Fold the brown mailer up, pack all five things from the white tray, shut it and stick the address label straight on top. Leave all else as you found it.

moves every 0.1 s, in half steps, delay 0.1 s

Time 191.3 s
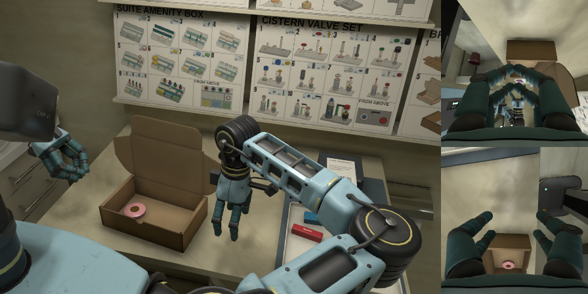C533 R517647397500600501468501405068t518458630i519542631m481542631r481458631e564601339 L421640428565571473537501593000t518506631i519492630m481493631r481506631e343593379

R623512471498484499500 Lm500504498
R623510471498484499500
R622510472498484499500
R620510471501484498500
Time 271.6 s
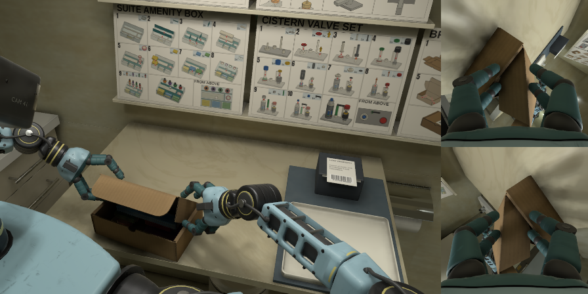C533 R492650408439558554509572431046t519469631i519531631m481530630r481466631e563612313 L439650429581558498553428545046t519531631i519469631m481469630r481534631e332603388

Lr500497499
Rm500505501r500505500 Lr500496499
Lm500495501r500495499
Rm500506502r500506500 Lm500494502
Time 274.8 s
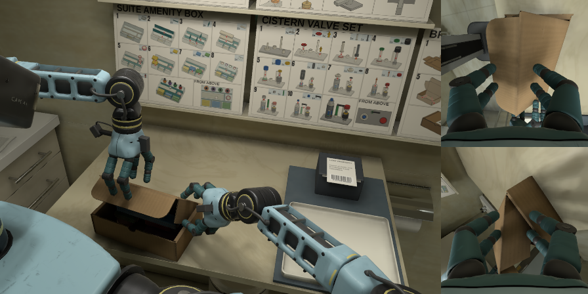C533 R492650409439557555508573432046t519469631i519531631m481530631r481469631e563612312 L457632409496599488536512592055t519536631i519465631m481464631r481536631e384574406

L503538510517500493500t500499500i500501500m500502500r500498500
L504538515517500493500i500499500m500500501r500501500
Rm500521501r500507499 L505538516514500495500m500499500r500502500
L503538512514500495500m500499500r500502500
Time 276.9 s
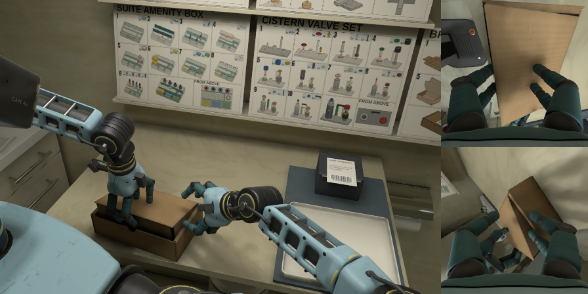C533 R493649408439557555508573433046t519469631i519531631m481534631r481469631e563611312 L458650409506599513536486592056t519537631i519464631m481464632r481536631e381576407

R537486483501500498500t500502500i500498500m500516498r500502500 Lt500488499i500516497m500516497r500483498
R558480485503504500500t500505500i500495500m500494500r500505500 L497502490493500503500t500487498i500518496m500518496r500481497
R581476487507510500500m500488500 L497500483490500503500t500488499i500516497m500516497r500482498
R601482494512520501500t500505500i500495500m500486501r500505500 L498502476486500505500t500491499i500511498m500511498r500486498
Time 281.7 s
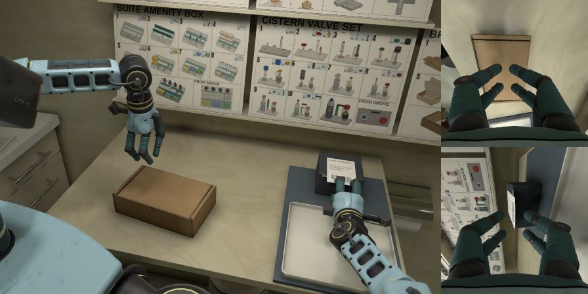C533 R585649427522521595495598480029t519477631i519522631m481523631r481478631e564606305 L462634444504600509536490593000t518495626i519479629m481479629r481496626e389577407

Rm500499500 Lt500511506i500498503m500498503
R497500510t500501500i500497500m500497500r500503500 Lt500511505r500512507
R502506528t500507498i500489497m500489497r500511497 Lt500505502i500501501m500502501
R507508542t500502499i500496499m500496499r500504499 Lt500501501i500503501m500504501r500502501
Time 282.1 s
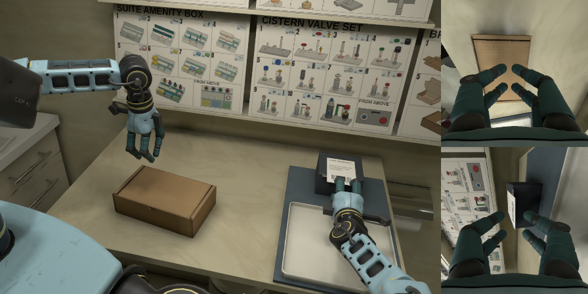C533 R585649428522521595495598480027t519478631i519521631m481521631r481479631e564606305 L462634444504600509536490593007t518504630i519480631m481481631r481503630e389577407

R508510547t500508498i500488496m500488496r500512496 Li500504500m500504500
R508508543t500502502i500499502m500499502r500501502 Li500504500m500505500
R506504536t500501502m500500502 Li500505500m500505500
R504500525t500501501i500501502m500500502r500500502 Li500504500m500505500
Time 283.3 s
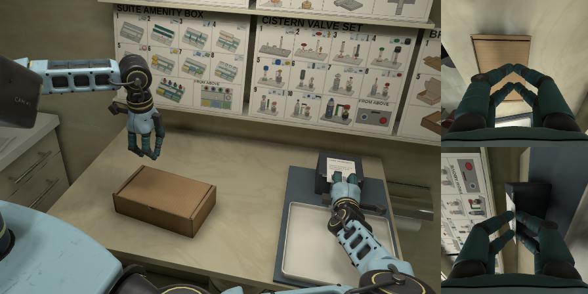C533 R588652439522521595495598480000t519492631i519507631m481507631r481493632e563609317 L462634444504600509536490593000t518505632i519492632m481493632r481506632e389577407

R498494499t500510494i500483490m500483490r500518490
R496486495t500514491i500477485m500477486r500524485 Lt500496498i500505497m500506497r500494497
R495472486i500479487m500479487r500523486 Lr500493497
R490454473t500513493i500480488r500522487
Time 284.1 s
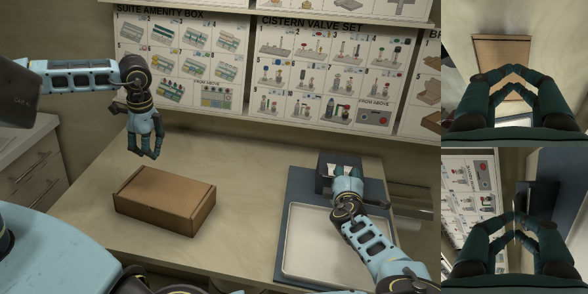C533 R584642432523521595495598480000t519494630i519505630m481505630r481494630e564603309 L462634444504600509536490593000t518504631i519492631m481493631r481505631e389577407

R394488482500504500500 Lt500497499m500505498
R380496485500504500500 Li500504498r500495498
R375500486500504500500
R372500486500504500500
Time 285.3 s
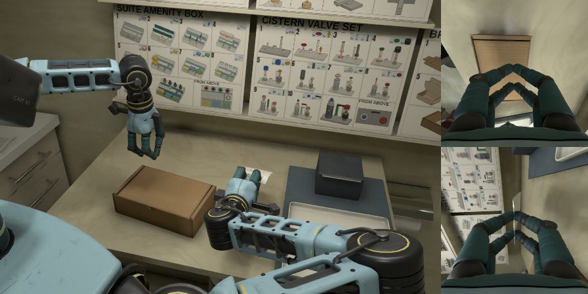C533 R523640425530521593493598480000t519494630i519505630m481505630r481494630e560599326 L462634444504600509536490593000t518504631i519491631m481493631r481505631e389577408

R373502487500506500500
R373502487 Lr500496498
R373502487501504498500e419524602 Lm500504498
R373502487500504500500e408524596
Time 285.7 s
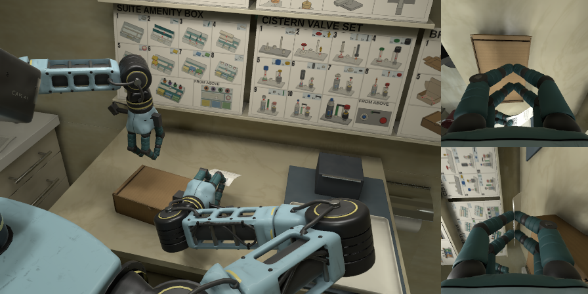C533 R501641423533521592493598480000t519494630i519505630m481505630r481494630e551602344 L462634444504600509536490593000t518504631i519491631m481493631r481505631e389576408

R373500487500506500500e396518592
R375500488e390518581
R376502487500504500500e385520570 Li500504498
R402502488
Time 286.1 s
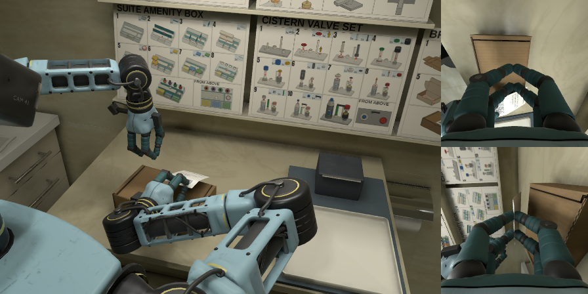C533 R480641421536521591492598481000t519494630i519505630m481505630r481494630e534605360 L461634444504600509536490593000t518504631i519491631m481493631r481505631e389577407

R443500490 Lt500498499
hold
Li500503499
Lr500497498
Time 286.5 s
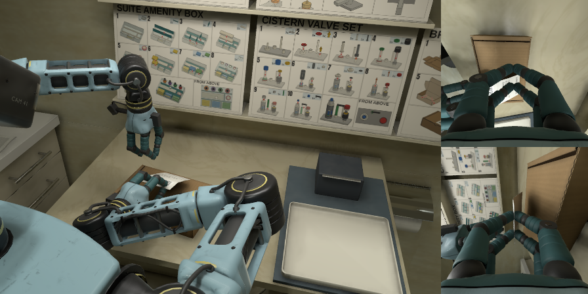C533 R470642420537521591492598481000t519494630i519505630m481505630r481494630e522608366 L461634444504600509536490593000t518504631i519491630m481493631r481505631e389577407

Lt500499499m500503498
hold
hold
Lt500498499
hold
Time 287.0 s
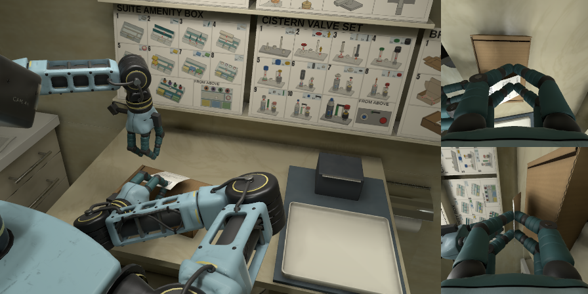C533 R470642420537521591492598481000t519494630i519505630m481505630r481494630e522608366 L461634444504600509536490593000t518505630i519491631m481492630r481505630e389577407

R502500497
Li500504498
R502500497500502500500
hold
hold
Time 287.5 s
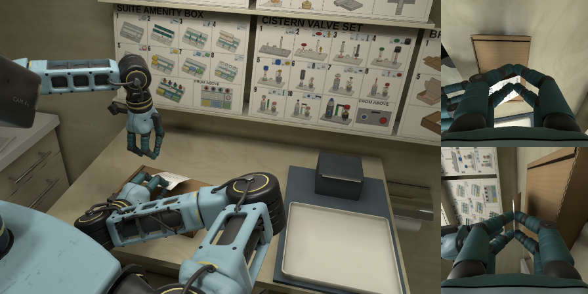C533 R470642420537521590492598481000t519494630i519505630m481505630r481494630e523608366 L461634444504600509536490593000t518505630i519492630m481492630r481505630e389577407

R500500500 L504500498i500503499
R503508507t500519488i500471479m500469477r500532476 L531512498
R507518515t500525483i500464470m500462467r500539466 L563526499500502500500
R508526516496500502500i500463469r500539465 L584540497
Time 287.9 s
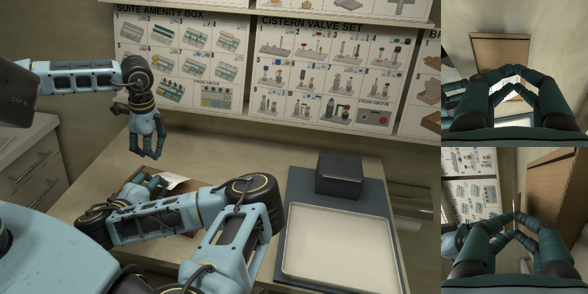C533 R470643421537521590492598481000t519494629i519505630m481505630r481495630e522608366 L464635444504600509536491593000t518505630i519492630m481492630r481505630e391578407

R511528513490500503500t500525483m500462466 L582544496
R505524504481500509500 L562544493
R501520498475500511500 L537542493
R496518495469498512500 L521542491
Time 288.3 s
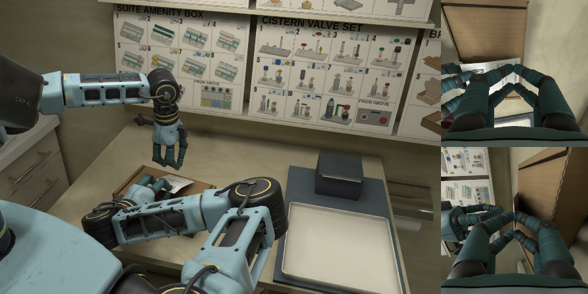C533 R472647423537528588489596474000t519495629i519504630m481505630r481495630e523610365 L477643444504600508537491592000t518505630i519492630m481492630r481505630e404583406

R496518495469498512500 L513542492
R498512496479500509500 L509540494
R500506497488500506500 L504534495
L501530496
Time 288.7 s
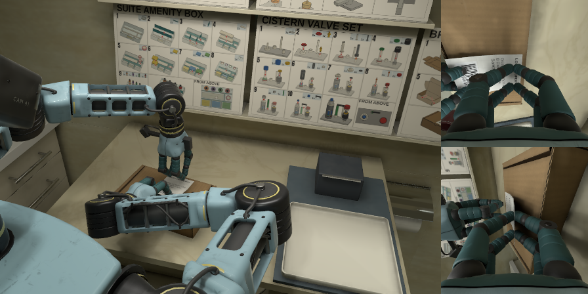C533 R471651423534544583483590459000t519495629i519504630m481505630r481495630e526611364 L479650443504600508537491592000t518505630i519492630m481492630r481505630e408587406

L500524497
L498516499
Rt500519488i500470478m500469476r500532476
R498498499t500507497i500489494m500488494r500512494
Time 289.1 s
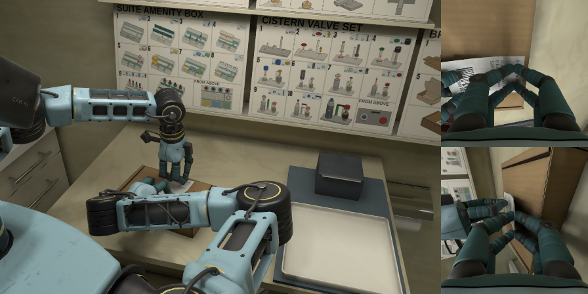C533 R471651423534545582483589458000t519495629i519504630m481505630r481495630e526611364 L479653443504600509537490592000t518505631i519492630m481493630r481506630e408588407

R498496499t500499500i500501500m500501500r500499500 L498508499
R498494499t500497500i500503500m500503500r500497500 Lt500487493i500519490m500519490r500480489
R498494499497500500500t500495500i500504500m500505500r500495500 Lt500477485i500533477m500533476r500466475
R500494497t500489500i500511500m500512500r500489500 Lt500472479i500539467m500539466r500461465
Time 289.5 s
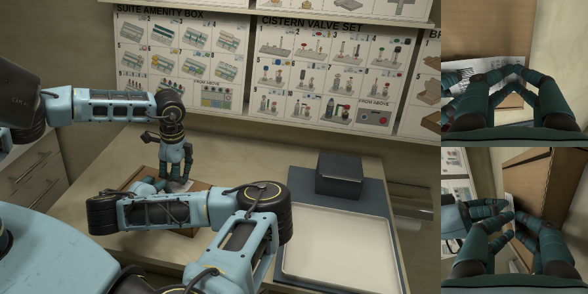C533 R471650423534546582482589458000t519492630i519508630m481507630r481492630e526611364 L479653442504600509537490592000t518504630i519493629m481494629r481504630e408589407

R500494497t500491501m500513500r500491500 Lt500473480m500539466r500461465
R500494497499500502500m500511499 Lt500473481i500538468m500539467
R497492498i500503501m500507500 Lm500539467
R495492496497500500500r500499501 Li500539468
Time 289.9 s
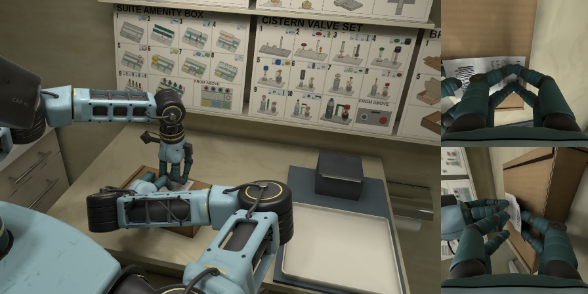C533 R472650423534547582482588457018t519482630i519517630m481521631r481483630e526610364 L479654442504600509537491592000t518503629i519494629m481494629r481504630e408589407

Rm500501500
R494494491497498500500m500500499 Lm500540467r500460466
R493496485m500499499 Lt500475483i500536471m500537470r500463469
R489496477m500498499 Lt500481488i500529480m500530479r500470478
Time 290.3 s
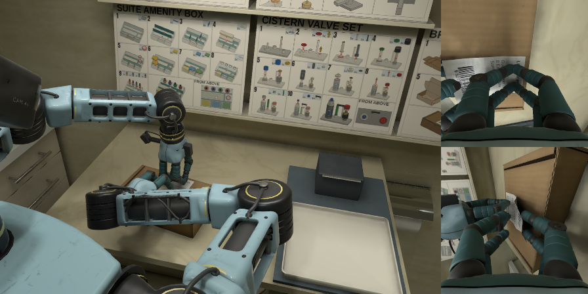C533 R472649422534548581482588456019t519482631i519518631m481523631r481482631e526610364 L479654442504600509537491592000t518503629i519494629m481494629r481503630e408589407

R487496471m500497499 Lt500487492i500521487m500522486r500478485
R485496467m500496499 Lt500493496i500512494m500514493r500487492
R485496467m500496499 Lt500500499i500502499m500504498r500496498
R483498465503500500500 Lt500501500i500499500m500501499r500499499
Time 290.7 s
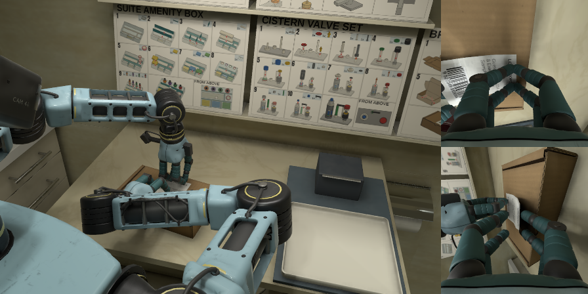C533 R470648418534548581482588456019t519482631i519518631m481520631r481483631e526610364 L479654442504600509537490592000t518504629i519493629m481494629r481505630e407588407

R483500463507500497500 Lt500501500m500500499
R483504458515500493500m500499501
R482504457520500492500m500500501 Lr500498499
R486504468516500495500 Lm500501500
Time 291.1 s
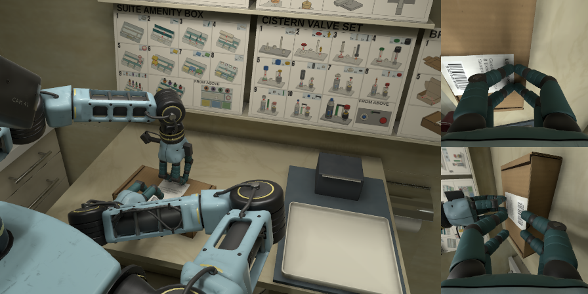C533 R467648412534543584484590460019t519482631i519518631m481518631r481483631e523611365 L479654443504600509537490592000t518506630i519493629m481493629r481506630e408589407

Lt500499500r500498499
hold
Lt500498500
Lt500487494i500516492m500517491r500481489
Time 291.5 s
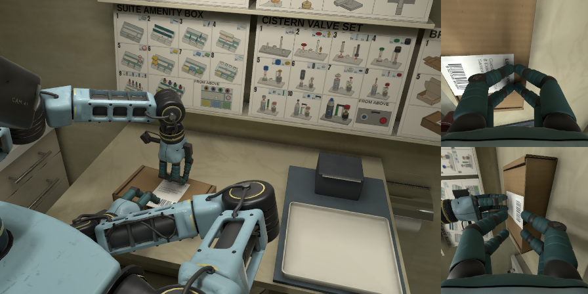C533 R466649409535537586485593466019t519482631i519518631m481518631r481483631e521612366 L479654443504600509537490592000t518506630i519493629m481493629r481506630e408589407

Lt500477485i500531478m500532477r500467475
Lt500473480i500538469m500538468r500461466
Lm500538468
R500502500 Lt500502503i500497503m500497503r500501502
Li500498503m500498503
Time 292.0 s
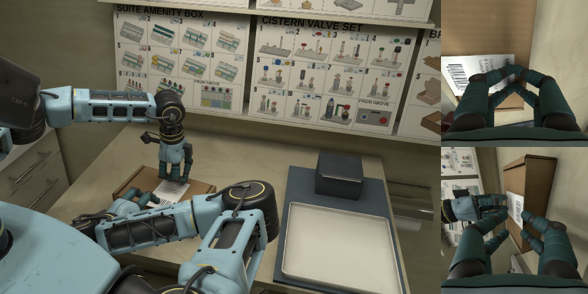C533 R466649409535538586485593465019t519482631i519518631m481518631r481483631e521612366 L479654442504600509537490592000t518503629i519494628m481495628r481505629e408589407

hold
Li500501501m500501501r500498500
Li500502501
hold
Lt500488494i500514493m500515492r500481490
L500508497t500477486i500529480m500530479r500466477
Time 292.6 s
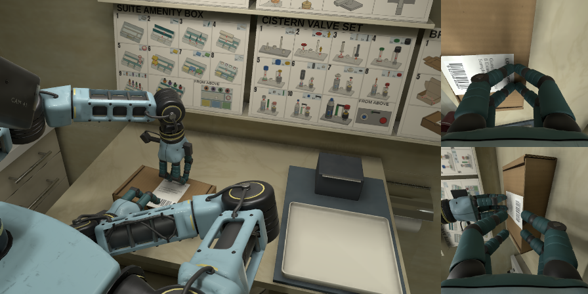C533 R466649409535538586485593465019t519482631i519518631m481518631r481483631e521612366 L479653442504600509537490592000t518506632i519494630m481495631r481508632e408588407

L500506500t500469477i500539466m500539465r500458462
L501504506i500538467r500459463
L503504510t501471479
L505504514m500538467
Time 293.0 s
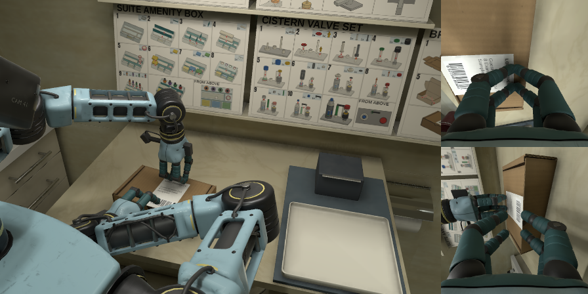C533 R466649409535538586485593465019t519482631i519518631m481518631r481483631e521612366 L479653443504600509537490592000t518504630i519495630m481496630r481505631e408589407

L505504511
Lt500471479r500460464
hold
hold
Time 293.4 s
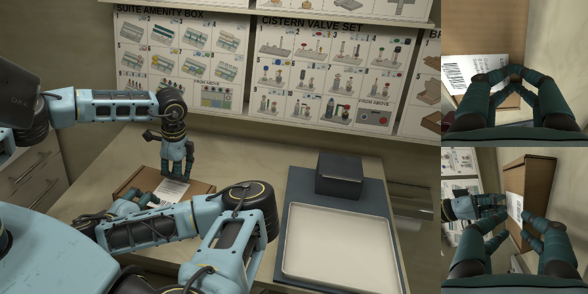C533 R466649409535538586485593465019t519482631i519518631m481518631r481483631e521612366 L480653444504600509537490592000t519504630i519495630m481496630r481505631e410590406

R528500486512492494500t500495501i500505500m500504500r500495500 L496504492
R557498472524486490500 L492504484e489486502
R582498466530480490500m500504500 L489506475e482486504
R587496465529482491500t500499500 L488506469
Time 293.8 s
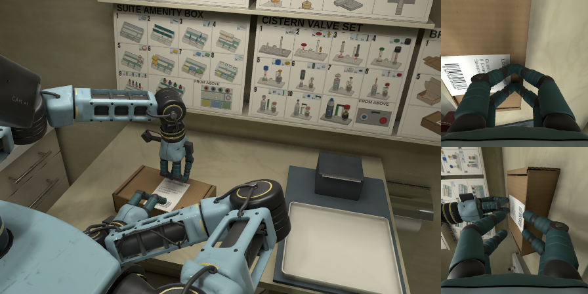C533 R471649407531529590490596473027t519478631i519522631m481521631r481479631e524611365 L480653444505599509537490592000t518504630i519495630m481496630r481505631e409589407

R588498470530488490500 L487506466
R588498477533496489500t500495500i500505500m500505500r500495500e568500451 L485506469
R589498486534498490500t500488500i500511500m500512500r500488500e575514438 L486506468t500473481i500535472m500536471r500462468
R590498491533496492500e581518423 L485506467t500476485i500531477m500532476r500466474
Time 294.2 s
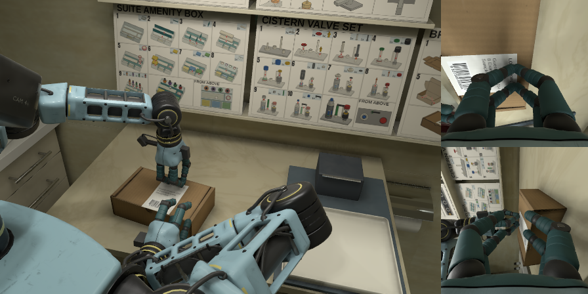C533 R487648402525510596498600491034t519475632i519525631m481525631r481475632e538606357 L478654439505599510537489592000t518504630i519495629m481496630r481505631e405586407

R592496500525490493500e585504403 L484508464t500480488i500526483m500527482r500470480
R592496510515488496500e587492387 L484508464t500483491i500521488m500522487r500475485
R592494520501486498500i500502500m500508501e584480368 L485508462t500487494i500516492m500516492r500479489
R590490526493484500500m500504500e573478352 L484510464t500491496i500510495m500510495r500485493
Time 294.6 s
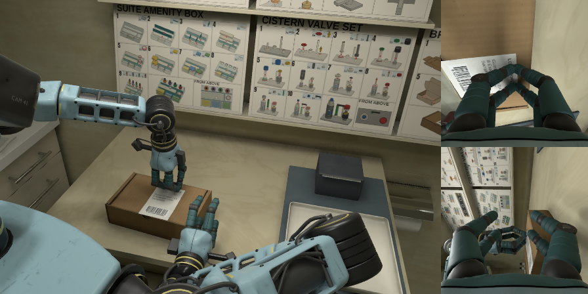C533 R502647403520496598500600504051t519466631i519533631m481532631r481466631e552607342 L476653433505599510537489592000t518504631i519495629m481497630r481507631e401584408

R590488526482486501500m500501500e556478348 L484510464t500494498i500505498m500505498r500490496
R584488524475492504500e539484358 L483510463
R558490515480496503500e522490402 L483510463m500506497
R529492508489498502500e508500449 L483512465t500493497
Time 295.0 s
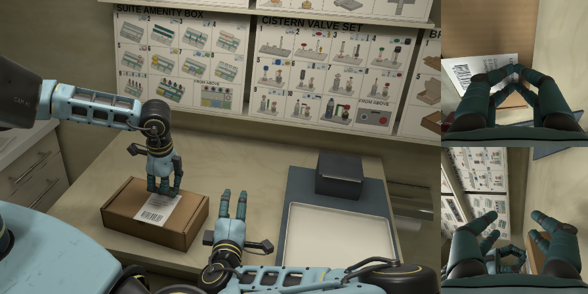C533 R518646407513507599499600493052t519466631i519534631m481535631r481466631e563603317 L474653428505599510537489592000t518506632i519494630m481496630r481507632e398582408

Re502500484 L484510468
R499498502 L482510470
L484510468
L484508471
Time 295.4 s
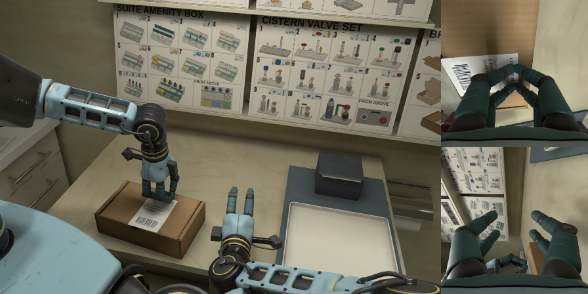C533 R520645408512510599499600491052t519466631i519534631m481535631r481466631e564603310 L472653423505599510537489592000t518506631i519494630m481495630r481507632e396580408

L489508477
hold
hold
hold
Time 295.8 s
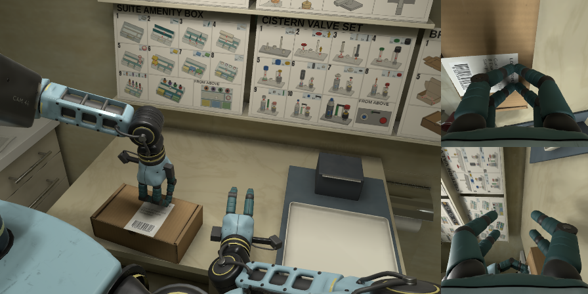C533 R520645408512510599499600491052t519466631i519534631m481535631r481466631e564603310 L471653420504599510537489592000t518506631i519494630m481495630r481507632e394579408

Lt500492496i500508496m500508496r500488494
Lt500491496i500509496m500509496r500486494
Lt500490496i500510496m500511495r500485493
Lt500489495i500511495m500512494r500484492
Li500513494m500513493r500483491
Lt500488494i500514493m500514493r500482491
Lt500487494i500515493m500515492r500480490
Lt500486493i500516492m500516491r500479489
R497498498 Lt500485493i500517491m500517491r500478488
Lt500485492i500518490m500518490r500477487
Lt500484491i500519489m500519488r500476486
R496498499 Lt500483491i500520488m500520488r500475485
Li500521488m500521487r500474485
Lt500482490i500522487m500522486r500473484
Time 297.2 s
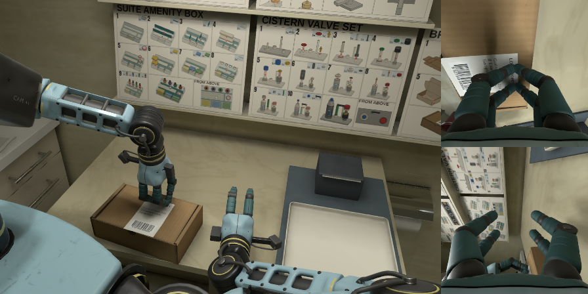C533 R520645408512510599499600491052t519466631i519534631m481535631r481466631e564603310 L471653421504599510537489592000t518505631i519495630m481497630r481507631e394579408

L496502495t500481490i500523486m500523486r500472483
L496492495497498500500t500480489i500524485m500524484r500471481
L495482489497496500500t500480488i500525484m500525483r500470480
L492478480500494500500t500481489i500524485m500524485r500472482
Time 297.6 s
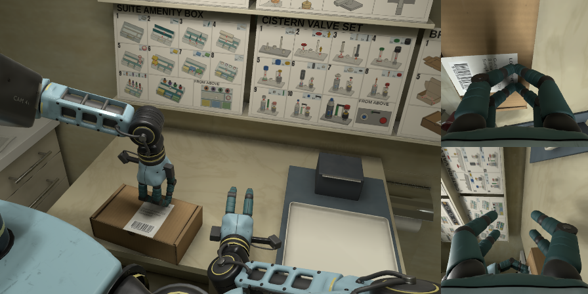C533 R519645408512510599499600491052t519466631i519534631m481535631r481466631e564603310 L471653420504600509537490593000t518505631i519495630m481497630r481506631e394579408

L486482465i500525484m500525484r500471481
L479492448t500480488i500526483m500526483r500470480
L477502444t500479488m500527482r500469479
L480512453t500478487i500528481m500528481r500468478
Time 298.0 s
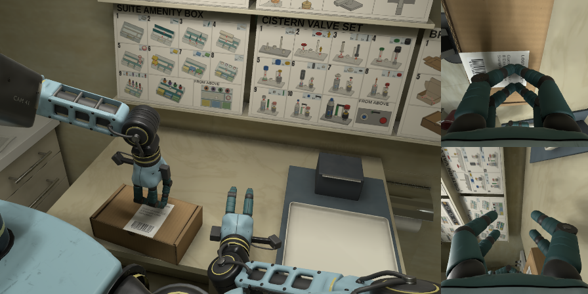C533 R520645408512509599499600491052t519466631i519534631m481535631r481466631e564603310 L468650414504599510534490593000t518504631i519495630m481497630r481506631e392577407

L487518471t500478486i500529480m500528479r500467476
L495522486i500529479m500529478
L496518495t500483490i500522486m500522485r500474483
Lt500490494i500512492m500512492r500483490
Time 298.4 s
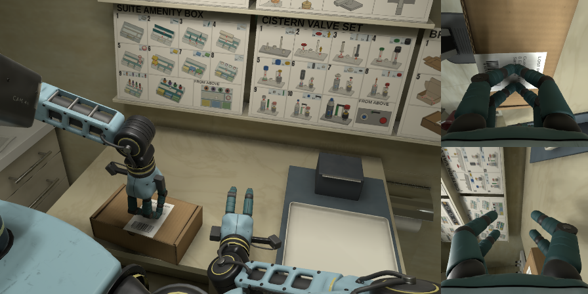C533 R519645408512510599499600491052t519466631i519534631m481535631r481466631e564603310 L467653409504599509534490593000t518504631i519495630m481497629r481506631e391576407

L498506503t500497498i500503498m500503498r500493496
L502506511t500487492i500518489m500518489r500478487
L505504524t500476484i500532475m500532474r500465472
L509504536t500475483i500534473m500535472r500464470
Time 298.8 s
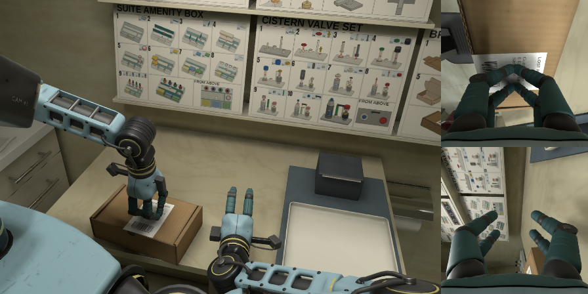C533 R519645407512509599499600491052t519466631i519534631m481535631r481466631e564603310 L467654410504599509535490593000t518504630i519494629m481495629r481505630e391577407

L509504541i500535473m500535472r500463470
L511504543t501474483i500535472m500536471r500463469
L511504545t501474482i500536471m500537470r500462468
L511506545t500473481i500537470m500537469r500461467
